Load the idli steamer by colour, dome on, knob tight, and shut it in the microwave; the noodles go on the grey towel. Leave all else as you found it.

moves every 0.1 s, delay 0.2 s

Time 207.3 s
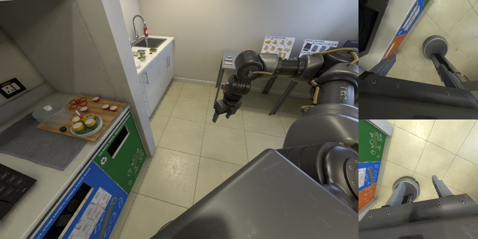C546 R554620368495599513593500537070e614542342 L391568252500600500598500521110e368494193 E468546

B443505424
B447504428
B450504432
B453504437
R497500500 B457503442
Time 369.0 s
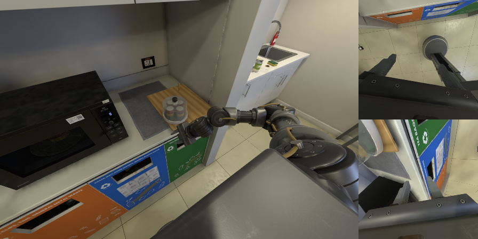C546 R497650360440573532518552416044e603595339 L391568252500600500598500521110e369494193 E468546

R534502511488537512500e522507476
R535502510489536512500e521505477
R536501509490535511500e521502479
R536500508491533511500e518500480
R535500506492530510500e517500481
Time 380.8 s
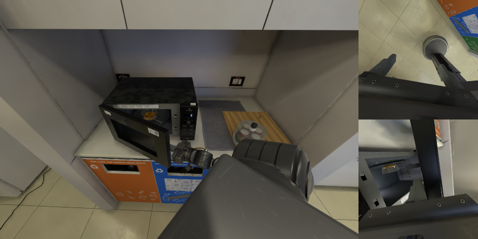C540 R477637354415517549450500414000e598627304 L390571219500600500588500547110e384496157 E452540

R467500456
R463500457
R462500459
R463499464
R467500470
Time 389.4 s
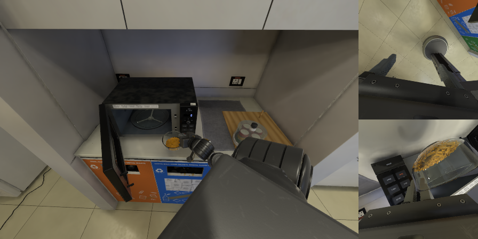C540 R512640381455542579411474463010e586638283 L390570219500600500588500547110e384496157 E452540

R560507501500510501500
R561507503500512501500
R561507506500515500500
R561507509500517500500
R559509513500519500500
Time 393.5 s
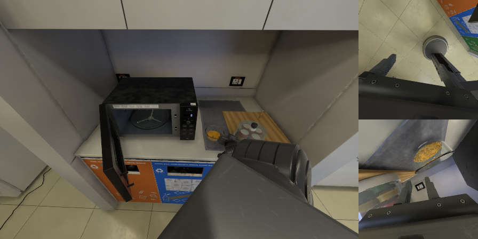C540 R574649392515541590407475527038e583638268 L390570219500600500588500547110e384496157 E452540

R513482470506503493500
R517476462507503491500
R520474458508504491500
R523475465509504490500
R528478476510505489500
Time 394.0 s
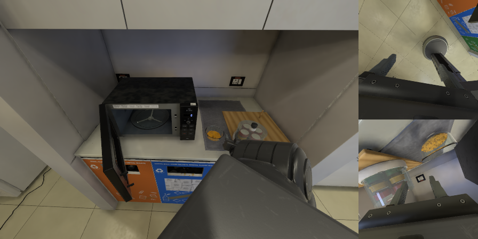C540 R582639375524529593406484529056e578636250 L390571219500600500588500547110e384496157 E452540

R536483493510505489500
R541488507510505489500
R542491516510504489500
R538494518509504490500
R528495515507503493500
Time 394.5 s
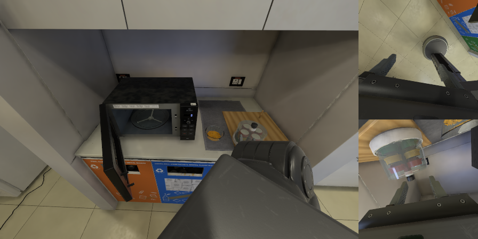C540 R600631375534507594406497534056e579633245 L390570219500600500588500547110e384496157 E452540

R518496509504503496500
R508498504502501498500
hold
hold
hold
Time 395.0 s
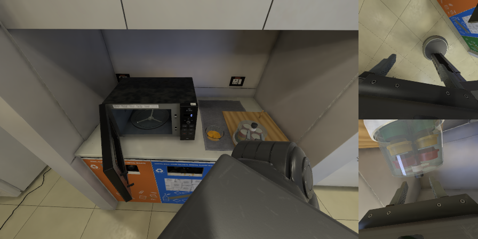C540 R607630378537499593407500537056e582634251 L390570219500600500588500547110e384496157 E452540

hold
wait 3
R502501505
R504503511
R507505519
R510506525
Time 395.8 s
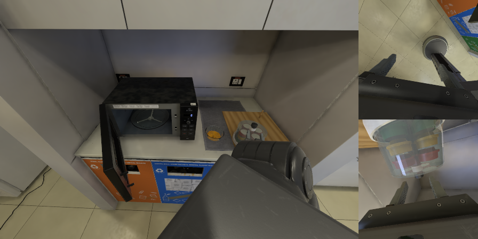C540 R608631381537499593407500537056e583634253 L390571219500600500588500547110e384496157 E452540

R511504527499501500500
R510503525
R507502519
R506501513e508499513
R503500508
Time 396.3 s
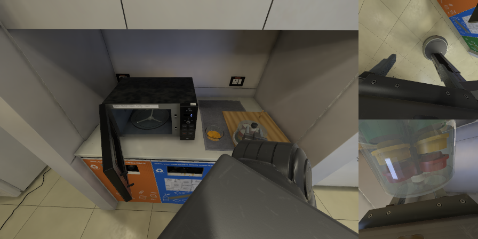C540 R612633392538500593407500538056e586636264 L390570219500600500588500547110e384496156 E452540

R502500504
hold
hold
R500500501500500500460
R500500501500500500460
R500500501500500500460
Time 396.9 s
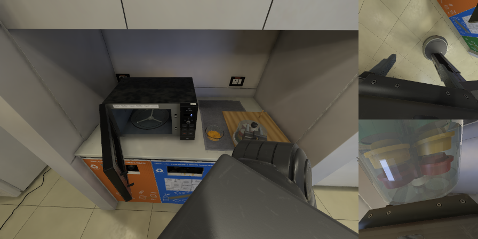C540 R613633394538500593407500538056e588636267 L390570219500600500588500547110e384496157 E452540

R500500501501500500460
R501500501501500500466
hold
R500500500500500500500
hold
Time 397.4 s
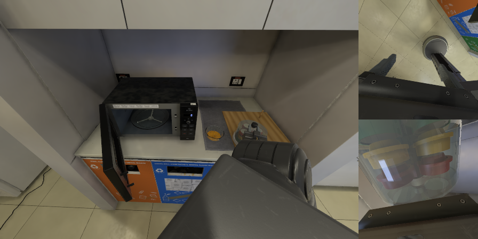C540 R613633394537500593407500537034e587636267 L390570219500600500588500547110e384496157 E452540

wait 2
R500497500
R498493499
R493483495500499499500
R487472490501497499500
R478466484502493499500
R468467480502490499500
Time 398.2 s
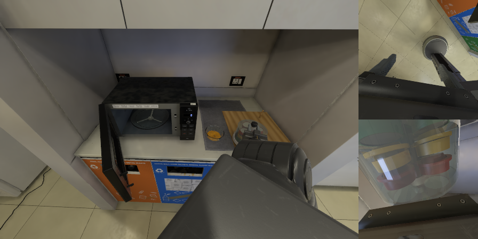C540 R610627391535501594406500535033e588634264 L390570219500600500588500547110e384496156 E452540

R460474478501487500500
R456483479501484500500
R453490479501481500500
R453494479502480499500
R452497479502480499500
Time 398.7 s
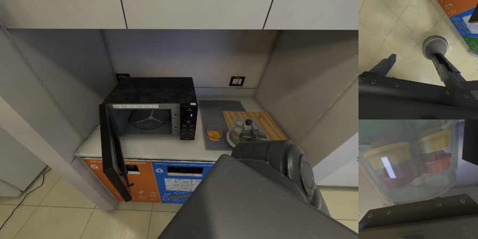C540 R589618381509501600400499509033e595626251 L390570219500600500588500547110e384496156 E452540

R450496479502480499500
R448496480501480500500
R446497483501480500500
R444499486501479500500
R442501488501479500500
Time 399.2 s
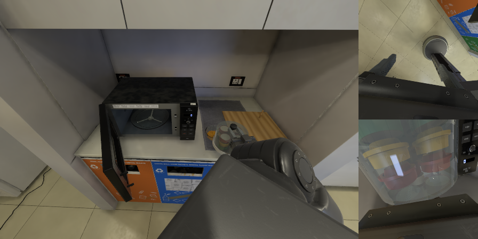C540 R566617373478501598402500478033e600618245 L390570219500600500588500547110e384496157 E452540

R441501489501480500500
R440501490501481500500
R441500491501483500500
R441500492501485500500
R441500495501490500500
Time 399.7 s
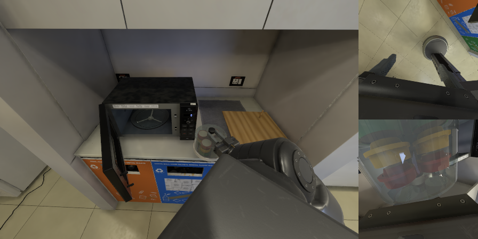C540 R533619367445501583417500445033e603620253 L390570219500600500588500547110e384496156 E452540

R441499498501494501500
R441498501
R441497502
R442497504
R444498508501502500500
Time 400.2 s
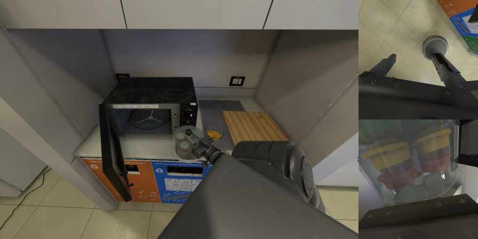C540 R504620367439501579421500439033e586636263 L390570219500600500588500547110e384496156 E452540

R447499514501504500500
R447498520501506501500
R450499525501507501500
R451499527500508501500
R453499531500509501500e430500518
